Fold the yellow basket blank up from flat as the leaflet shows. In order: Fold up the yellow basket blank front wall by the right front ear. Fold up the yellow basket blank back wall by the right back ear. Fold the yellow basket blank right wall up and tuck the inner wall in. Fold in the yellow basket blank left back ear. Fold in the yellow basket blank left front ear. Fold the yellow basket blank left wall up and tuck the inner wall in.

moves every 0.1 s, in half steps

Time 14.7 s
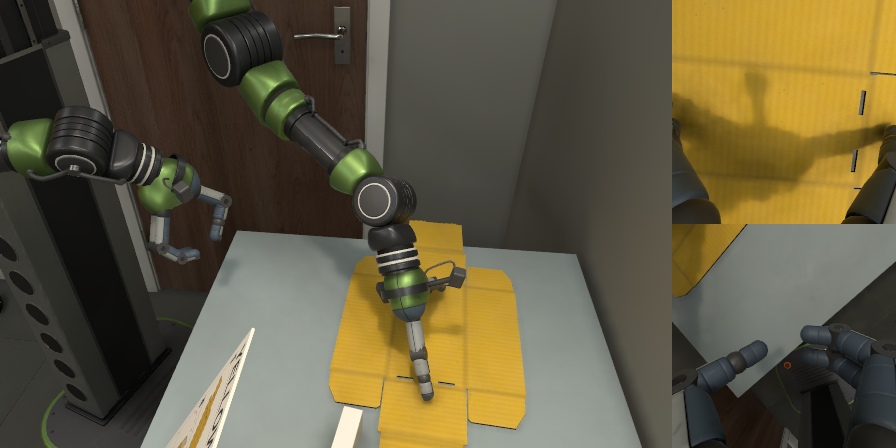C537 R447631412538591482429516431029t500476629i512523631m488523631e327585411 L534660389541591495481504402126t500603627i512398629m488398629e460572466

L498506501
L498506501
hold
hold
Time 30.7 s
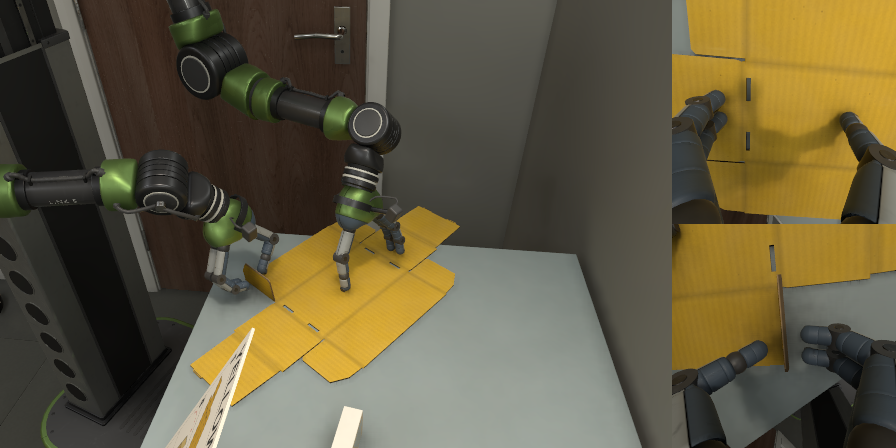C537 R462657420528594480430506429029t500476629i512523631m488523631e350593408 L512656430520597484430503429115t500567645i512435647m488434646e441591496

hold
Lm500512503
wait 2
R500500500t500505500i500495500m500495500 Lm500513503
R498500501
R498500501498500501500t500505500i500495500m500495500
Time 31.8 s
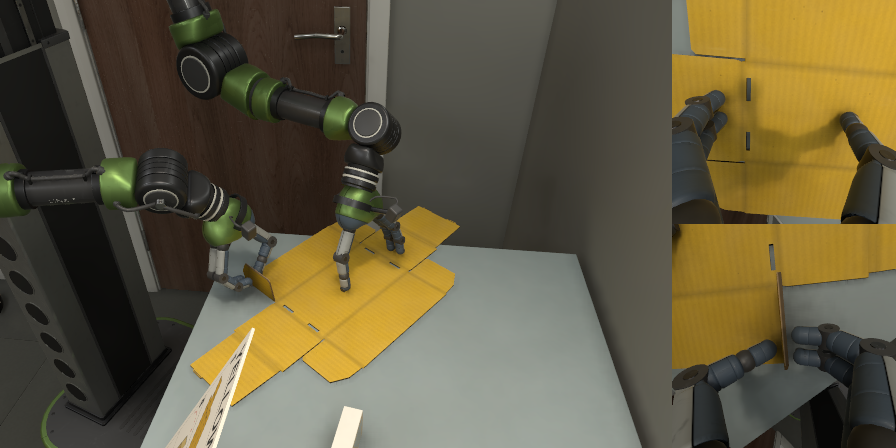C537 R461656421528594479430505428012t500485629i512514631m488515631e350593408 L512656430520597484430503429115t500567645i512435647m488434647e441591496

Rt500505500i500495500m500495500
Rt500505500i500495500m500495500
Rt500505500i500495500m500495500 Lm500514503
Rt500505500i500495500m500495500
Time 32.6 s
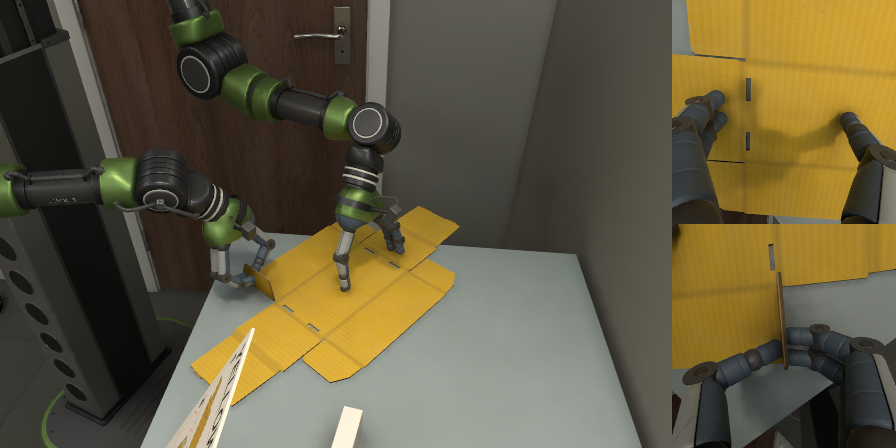C537 R461656421528594479430505428000t500492628i512508630m488507630e350593408 L512656430520597484430503429115t500567645i512435647m488434646e441591496

R516476487508498509500
R526468481512498511500t500518486 Lt500492503m500515503
R534464475513500513500i500484490m500486492
R541464468513500513500i500484489
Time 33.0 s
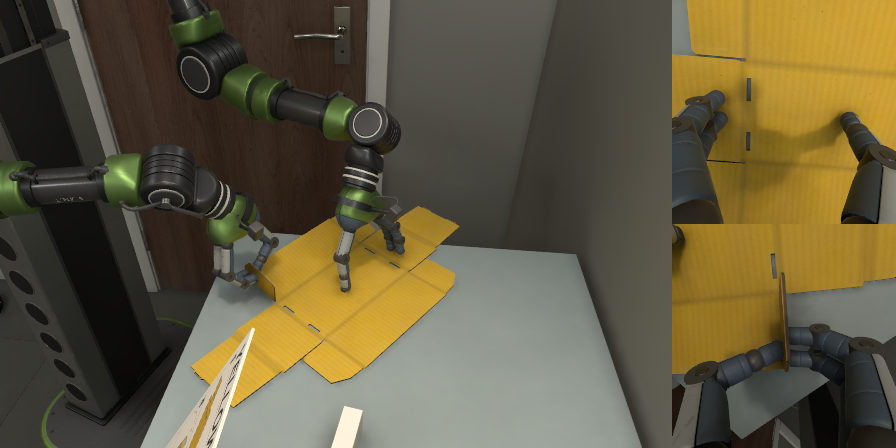C537 R463653418522596485431505428000t500494628i512508631m488507629e354593410 L513656430520597484430503428116t500567645i512435647m488434647e441591496

R548468464513500513500
R551476461513498513500i500483487
R552484459513498513500
R553494458513498513500t500516488m500484491
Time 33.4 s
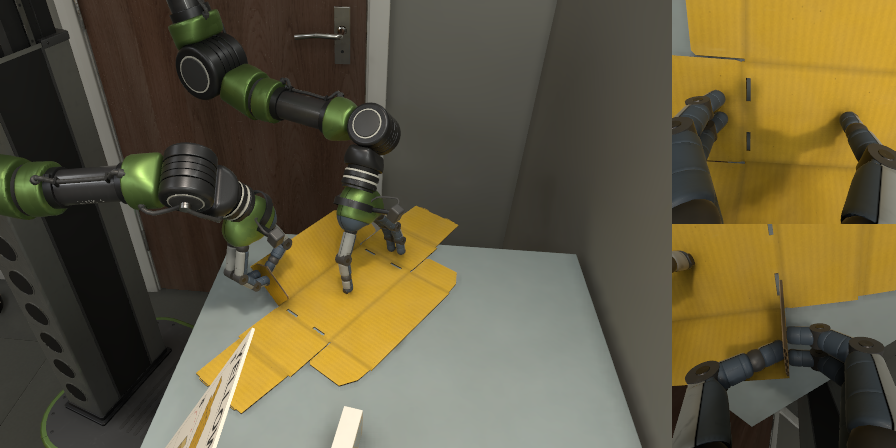C537 R469649413513599493431504428000t500495627i512509632m488509630e364595411 L513656430521597484432503427115t500567646i512435647m488434647e441591496

R553504458513500513500 L490540507
R548514461512500511500
R540520466511500509500t500514490i500481485m500482489 Lt500491502
R528520477509498506500
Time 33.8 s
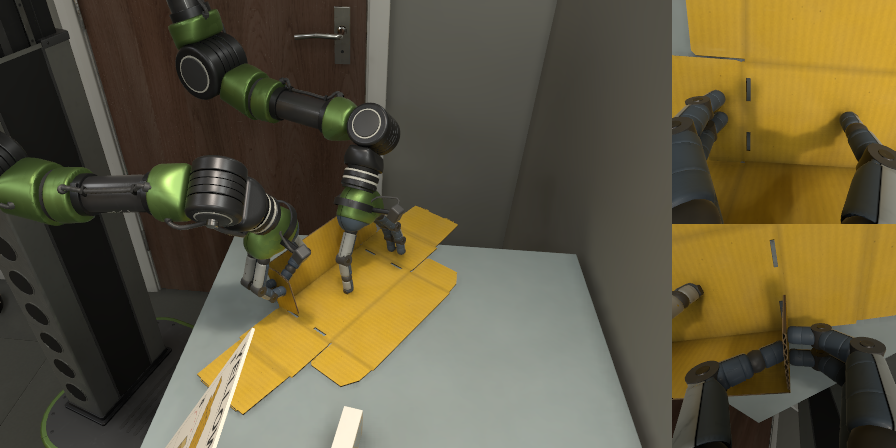C537 R476648407505600501430504428000t500496625i512510632m488510630e376595409 L513656429521596484432503427115t500567646i512435647m488434647e441591496

hold
Rt500513492m500482490
hold
hold
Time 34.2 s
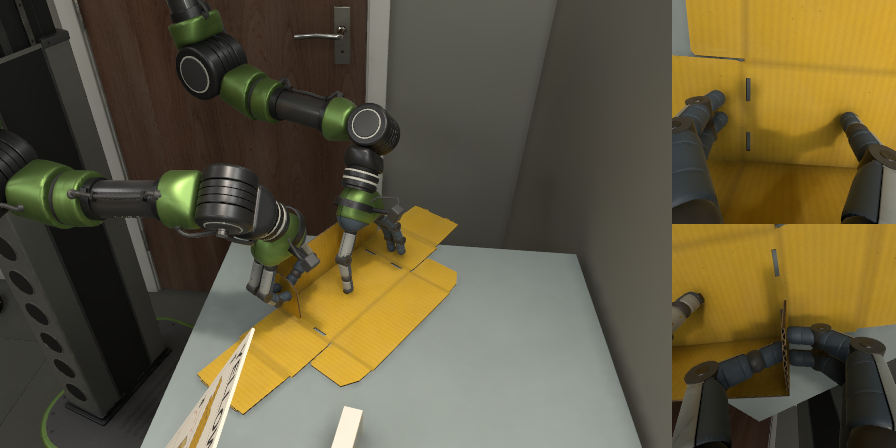C537 R477649406503600503431504428000t500495626i512509632m488510630e380594408 L513656429521596484432503427115t500567645i512435647m488434646e441591496

R503502498500500500500i500480484
hold
hold
hold
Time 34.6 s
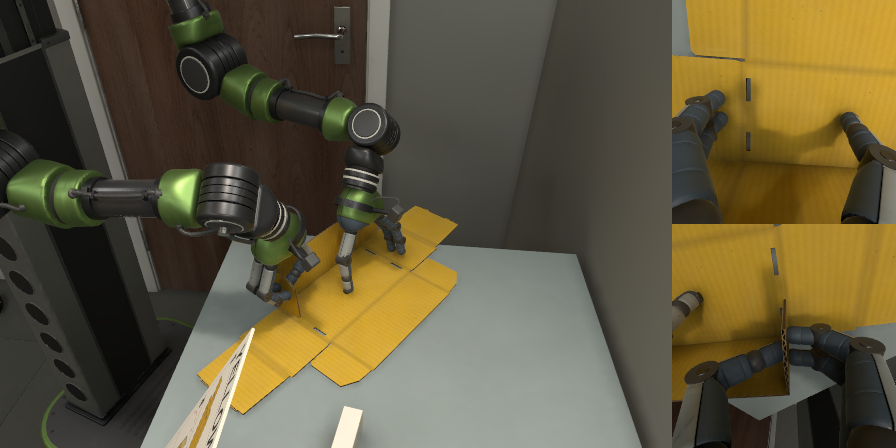C537 R477649406502600503431504428000t500495626i512509632m488509630e380594408 L513656429521597484432503427115t500567645i512435647m488435647e441591496

R502502499500500500500 L489540509
Rt500513493i500480483m500482489
Lt500490502
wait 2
Rt500507497i500489492m500491495 Lt500490503
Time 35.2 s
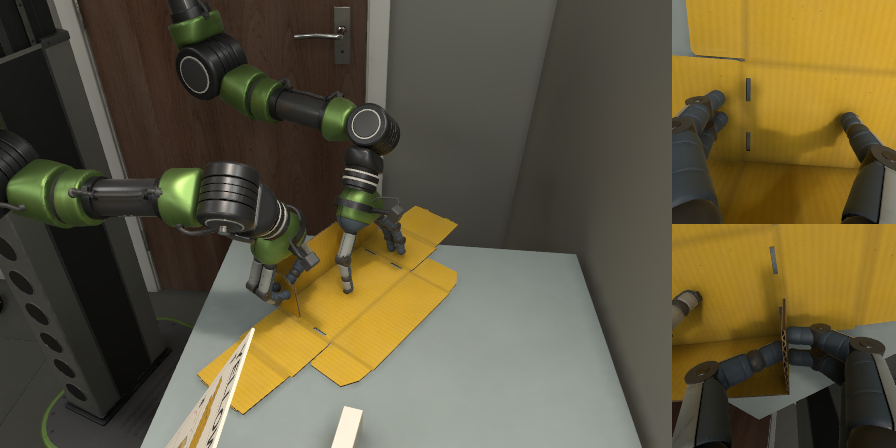C537 R477649406502600503431503428000t500494627i512509632m488509631e380594409 L513656429521597485432503427115t500567645i512435647m488434646e441591496

Rt500500499i500499500m500499500
Rt500498500i500501500m500501500
Rt500497500i500503500m500503500
Rt500497500i500504499m500504500 Lt500489503
Rt500492501i500508499m500508500
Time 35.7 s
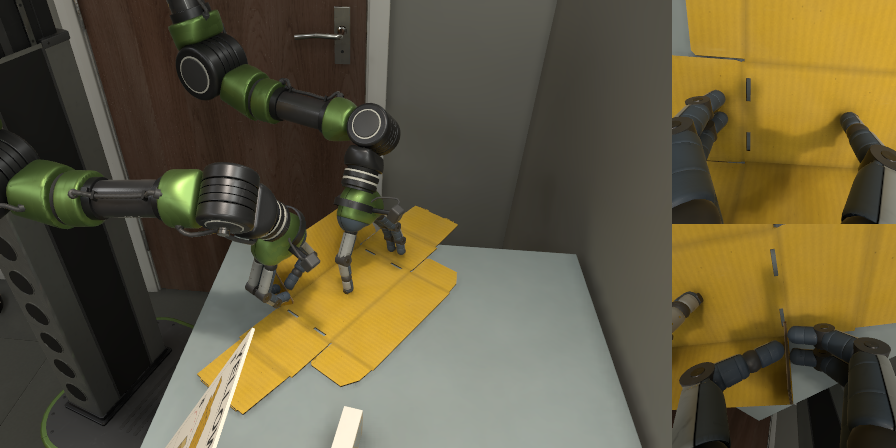C537 R477649406502600503431504428003t500491627i512512632m488512631e380594409 L513656429521597485432503427115t500567645i512435647m488434646e441591496

Rt500486502i500512499m500513500 Lt500489504
Rt500487502m500510500
Ri500506499
Rt500496501
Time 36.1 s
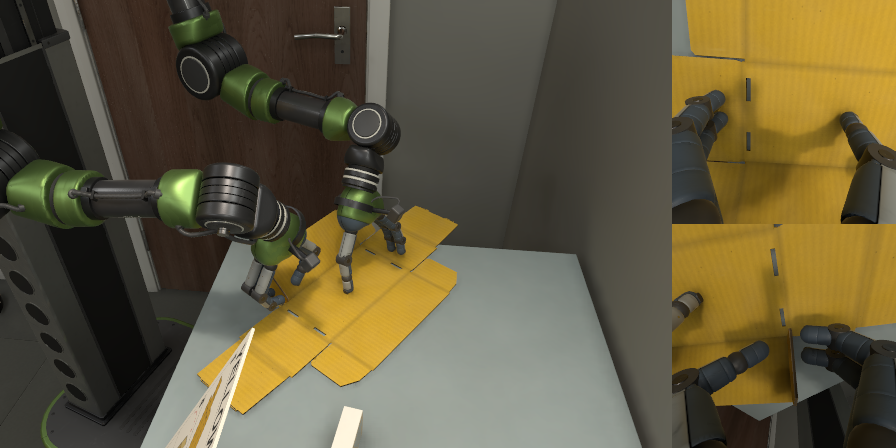C537 R477649406502600503431504428028t500477629i512523631m488523631e380594409 L513656429521597484432503427115t500567646i512435647m488435646e441591496

hold
hold
R503500493499500496500
R507500481498502487500
R510496465497502481500
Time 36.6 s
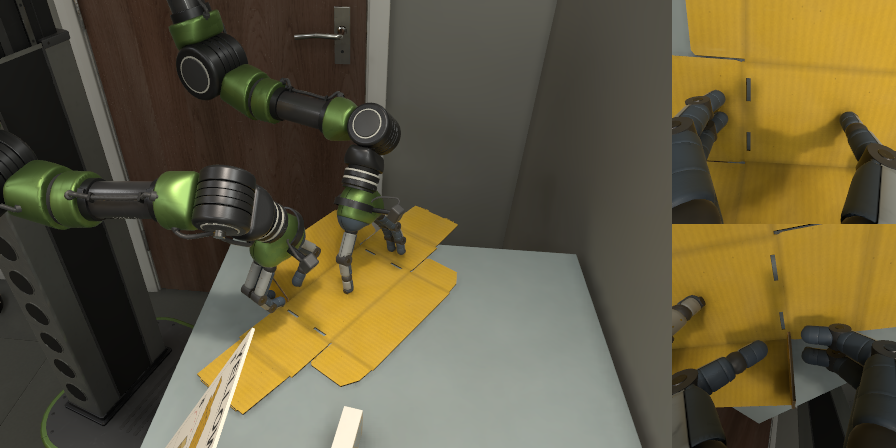C537 R478649404507600502431506428030t500476629i512523630m488523631e379594409 L513656429521597484432503427115t500567646i512435647m488435646e441591496

R512488449496502476500 Lt500488502
R521488434495502474500
R534500420496502479500
R546516414496502483500
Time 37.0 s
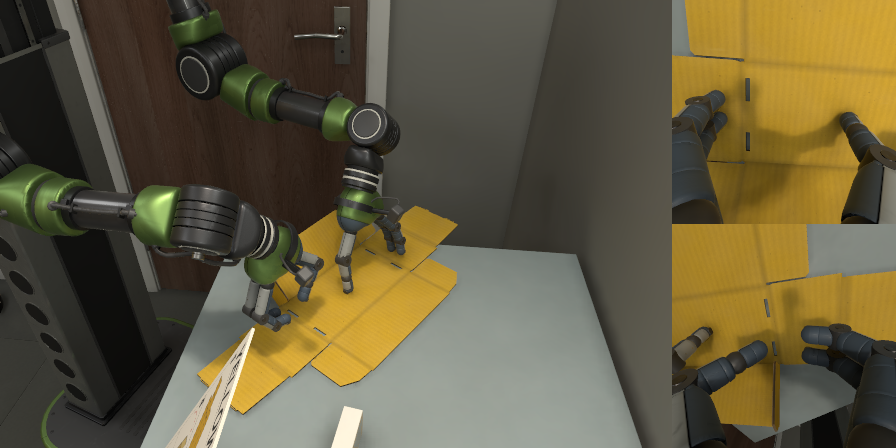C537 R482648392520598500431514429030t500476630i512523630m488523631e377595408 L513656429521597484432503427115t500567645i512435647m488434646e441591496

R556526408497502488500
R555530413496502491500
R548532428497502492500 Lm500516504
R534536449497502495500
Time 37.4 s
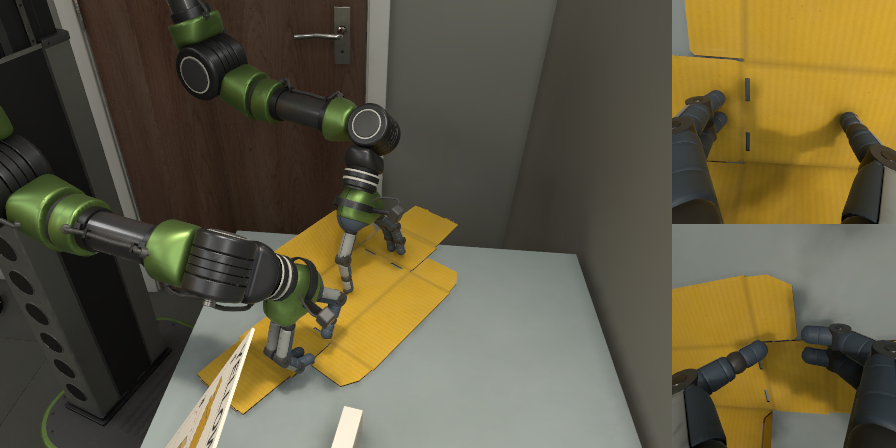C537 R491653378526597498431517429030t500476630i512523630m488523631e386593403 L513656429521597485432503427115t500567645i512435647m488434646e441591496

R520540472
R509536489
R503522498
Lt500489504
